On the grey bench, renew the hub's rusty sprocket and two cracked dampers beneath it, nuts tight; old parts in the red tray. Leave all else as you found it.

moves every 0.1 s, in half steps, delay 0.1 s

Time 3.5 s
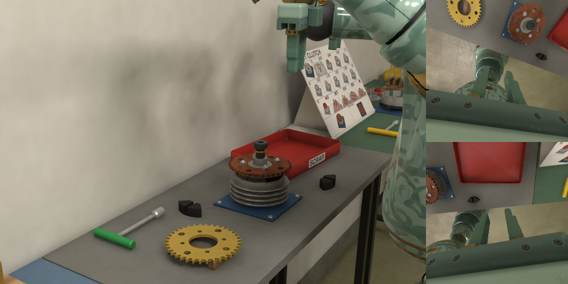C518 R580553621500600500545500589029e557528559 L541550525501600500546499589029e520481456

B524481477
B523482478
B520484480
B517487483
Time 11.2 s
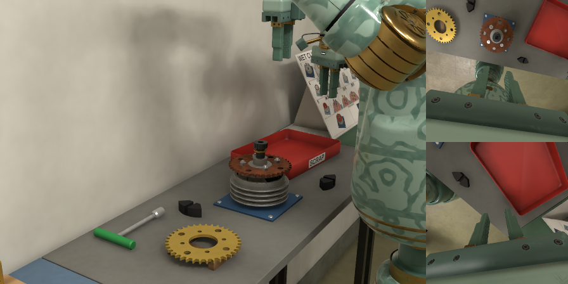C518 R577585615500600500457500590029e646532637 L538550553501600500556499583029e509481488

L496516501500592500500
L493522503500610500500
L491524503500612500500
L492526501500612500500
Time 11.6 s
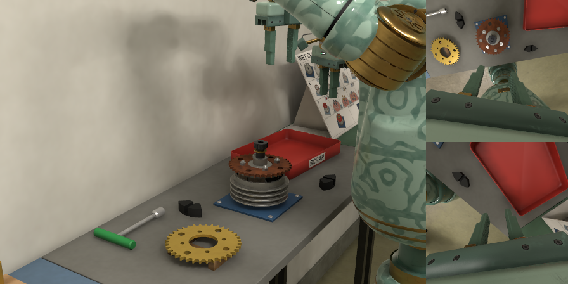C518 R577585615500600500457500590029e646532637 L537552554501600500590499543046e503490489

L492530501500612500500
L491534503500610500500
L489536504500610500500e478582513
L489538504500612500500e482586511
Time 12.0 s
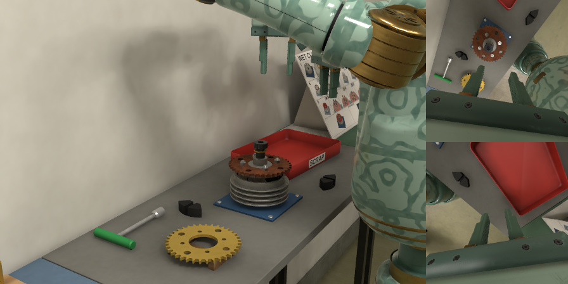C518 R577585615500600500457500590029e646532637 L535559554501600500593499463046e497505492

L491540503500612500500e488582510
L491540503500612502500e494582511
L491538503500610502500e498580510
L491538503500610500500e503580509
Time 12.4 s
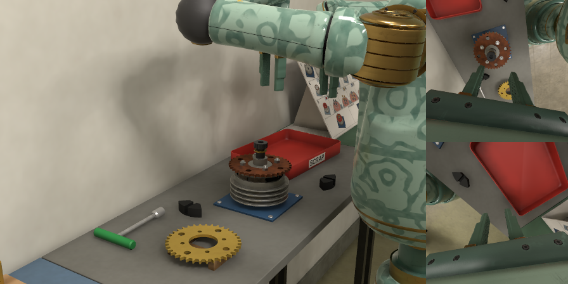C518 R577585615500600500457500590029e646532637 L533567555501600500536500407046e494523494

L491538505500612500500e507580505
L491540503500612500500
L491540503500612500500e510564500
L491540503500612500500e507546497
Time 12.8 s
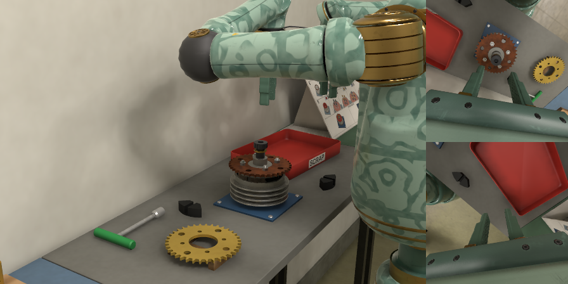C518 R577585615500600500457500590029e646532637 L531574556501600500466500406046e496540496

L491538503500612500500e507536497
L494534501500612500500e509536495
L496530499500612500500e507532495
L498528500500612500500e507526497
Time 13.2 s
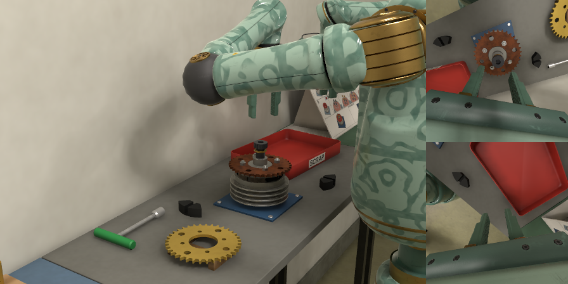C518 R577585615500600500457500590029e646532637 L529583557500600500405500470046e497549495

L498526500498604500500e505522497
L500526500500566500500e507522495
L500528500500524500500
L500524498500504500500
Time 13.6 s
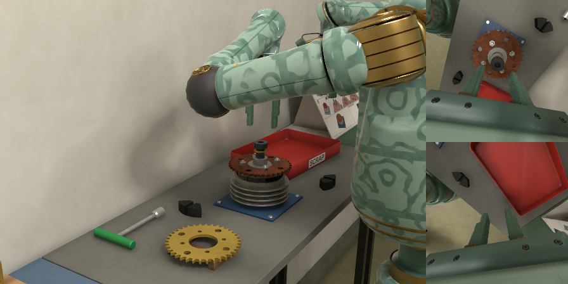C518 R577585615500600500457500590029e646533637 L529589557500600500407500537046e499554494

L500516498
hold
hold
hold
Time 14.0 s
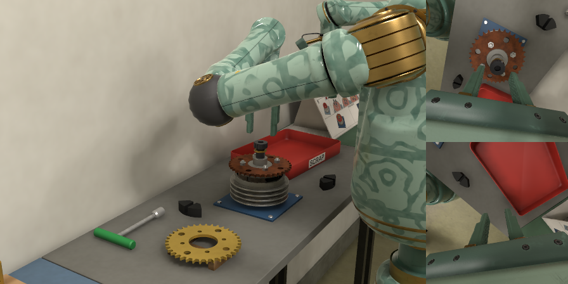C518 R577585615500600500457500590029e646532637 L529593557500600500408500539046e500558493

hold
L500508500
L498518500502500498500
L498532498
L498540498
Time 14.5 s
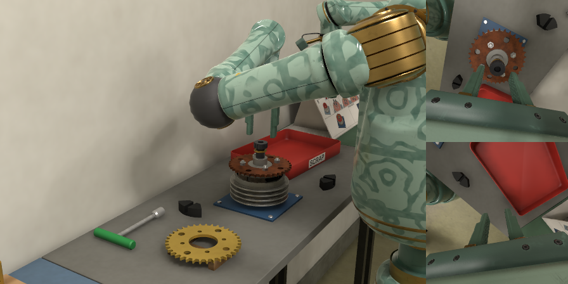C518 R577585615500600500457500590029e646532637 L528595557501600500408500539046e500560492

L500532498
L502518500
hold
L500502498500500500477
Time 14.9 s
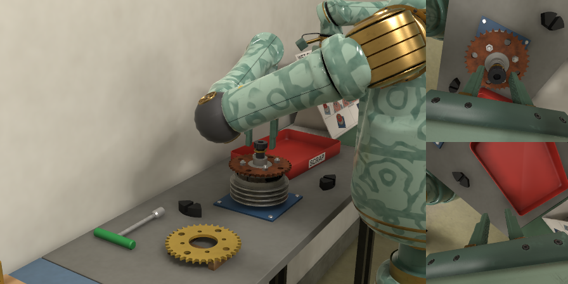C518 R577585615500600500457500590029e646532637 L528601557501600501408500539046e502565491

hold
hold
L502498500
hold
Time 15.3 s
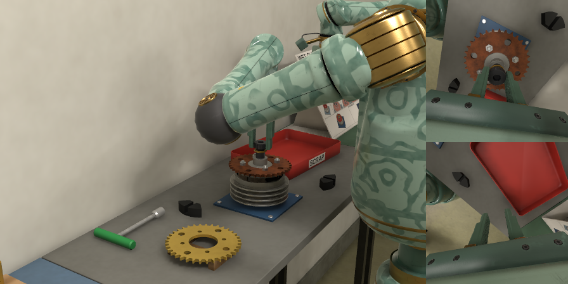C518 R577585615500600500457500590029e646532637 L528602557501600501408500539029e502566491

hold
L502498500500500500490
hold
L502498500500476500500
L502498500500432500500
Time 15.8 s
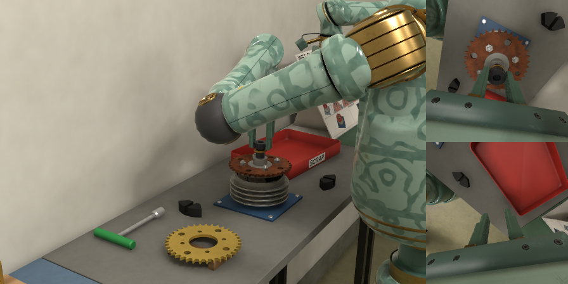C518 R577585615500600500457500590029e646532637 L528602557501600501407500538029e502565491

L500498498500398500500e486474500
L500498498500388500500
L500498500500386500500
L500498500500386500500e488470502
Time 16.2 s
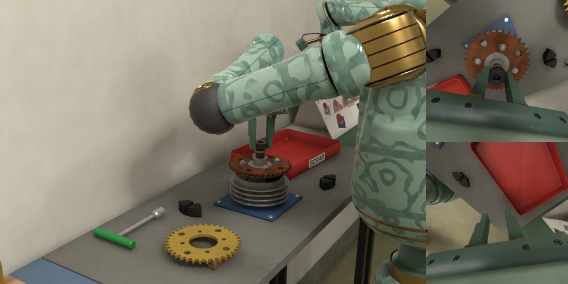C518 R577585615500600500457500590029e646532637 L528602557501600501406501467029e500561491

L500498500500386502500
L500498498500386502500
L500498498500386500500e489470502
L498498498500386500500
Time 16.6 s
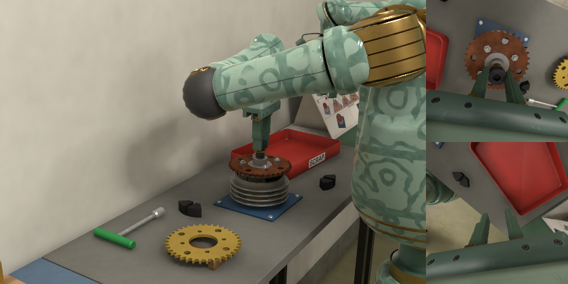C518 R577585615500600500457500590029e646532637 L528602557501600501452501412029e497554491

L498498498500388500500
L498498498500388500500e493472503
L498498498500388500500
L498498498500386500500
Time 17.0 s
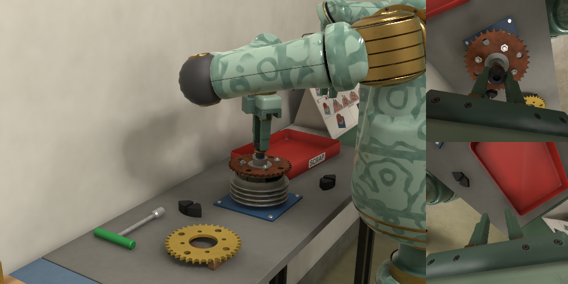C518 R577585615500600500457500590029e646532637 L528602557501600501541501409029e495548491

L498496498500386502500
L498496498500386502500e495472503
L498496498500386500500
L498496498500388500500
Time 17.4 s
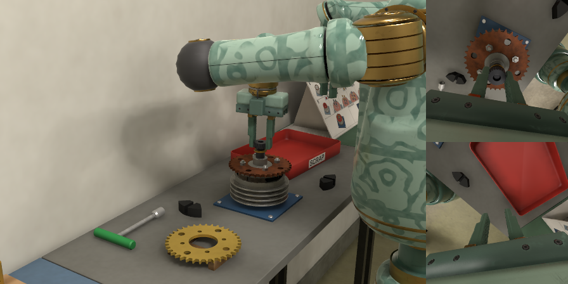C518 R577585615500600500457500590029e646533637 L528602557501600501592500460029e494541492

L498496498500388500500
L499496496500386500500
L501496496500386500500e499470504
L500496498500386500500
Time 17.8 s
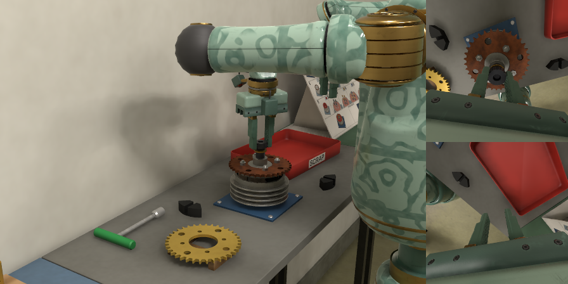C518 R577585615500600500457500590029e646533637 L528602557501600501587499550029e494535493

L500496498500386500500
L500496498500388500500
L500496498500412500500
L500496498500456500500
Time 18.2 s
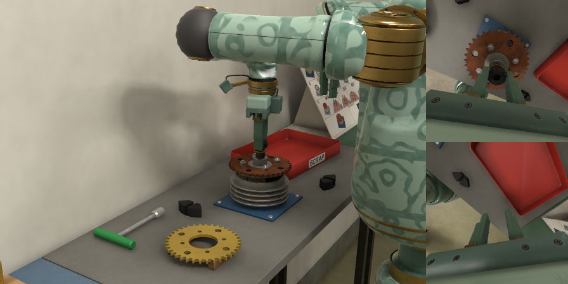C518 R577585615500600500457500590029e646533637 L528602557501600501531499595029e494528495

hold
hold
L500496498500500500510
hold
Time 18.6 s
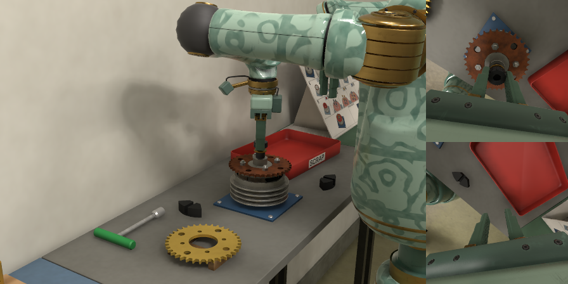C518 R577585615500600500457500590029e646533637 L528602557501600501512499599029e495526495

hold
hold
L500500500500508500500
L500500500500548500500e498520498
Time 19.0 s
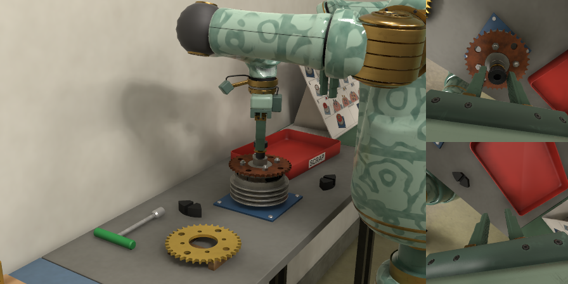C518 R577585615500600500457500590029e646533637 L528601557501600501513499599039e494526495

L500500498500594500500
L502500498500616500500
L500500498500618502500
L500500500500620502500e501536496
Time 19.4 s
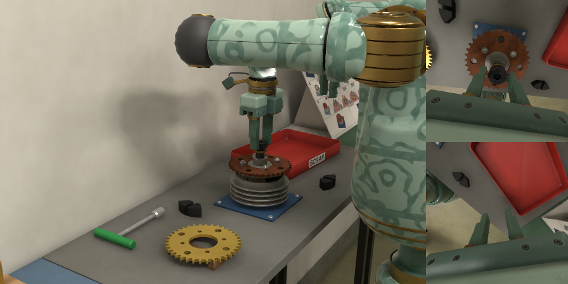C518 R577585615500600500457500590029e646533637 L528601557501600501571499570039e494531494

L500500500498620500500
L500500498498618500500
L500500498500620500500
L502500500500620500500
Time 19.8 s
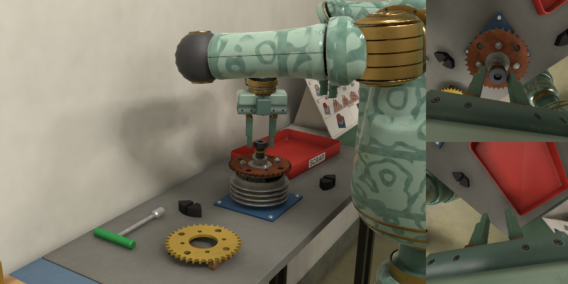C518 R577585615500600500457500590029e646533637 L528601557501600501600499490039e494538493

L502500500500620500500e505536497
L502500500500618500500
L500500498500620500500
L500500498500620500500
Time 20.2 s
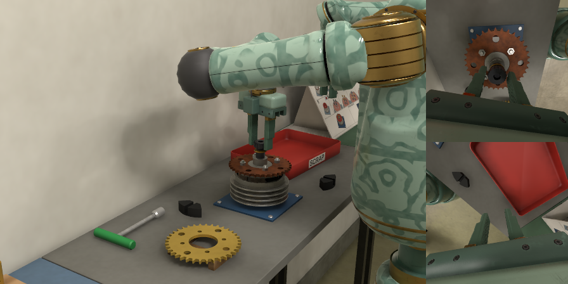C518 R577585615500600500457500590029e646533637 L528601557501600501556500417039e495545492

L500500498500620500500e509534497
L502500500500620502500
L502500500500620500500
L502500500500618500500e512532500
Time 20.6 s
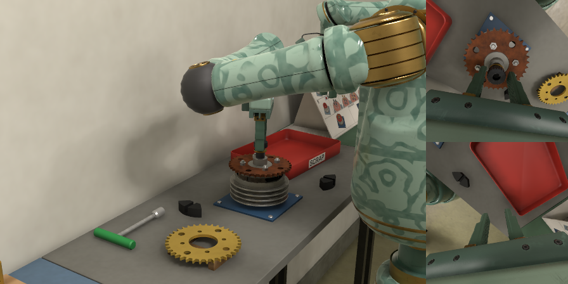C518 R577585615500600500457500590029e646533637 L528601557501600501472501404039e496552491

L500500498500618500500
L500500498500620500500
L500500500500620500500e514534500
L500500500500620500500
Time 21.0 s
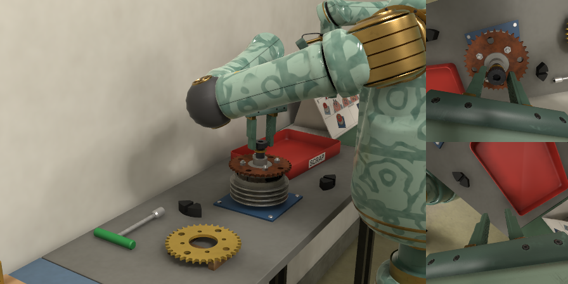C518 R577585615500600500457500590029e646533637 L528601557501600501413501450039e499558491

L500500500500620500500
L502498500500620500500e520534501
L502498500500612500485
L500500498500570500500
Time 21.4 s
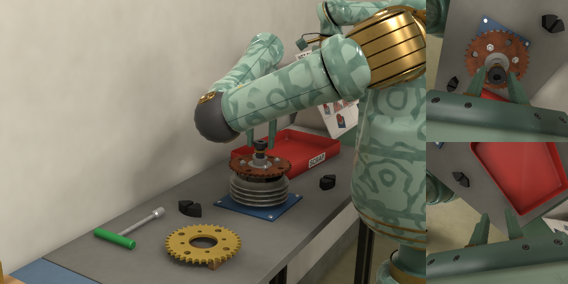C518 R577585615500600500457500590029e646533637 L528601557501600501411500545039e502565491

L500500500500526500500
L502500498500504500500
L502500498500492500500
L502500498500450500500
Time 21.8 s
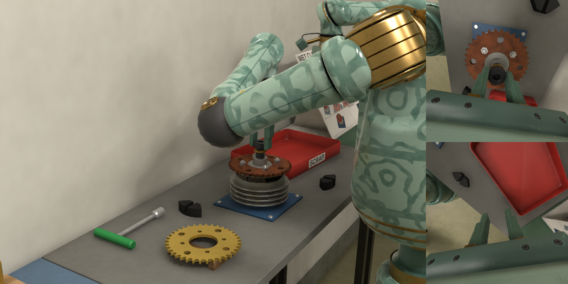C518 R577585615500600500457500590029e646533637 L528601557501600501422500563029e504567491

L502500498500406500500e486476498
L500500498500384500500
L500500498500378500500
L500500498500378500500e484470499
